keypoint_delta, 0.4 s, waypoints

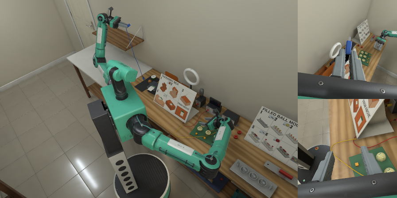R 255 1176 932, -54 55 64, 76 1 65, 51. L -259 670 1538, 90 29 -32, -34 1 -94, 9. Base. Camera 2247, -9 69 72, 99 12 0

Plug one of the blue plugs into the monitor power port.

R501500500499499499499499499 L502506498503500509497500492 B500500500
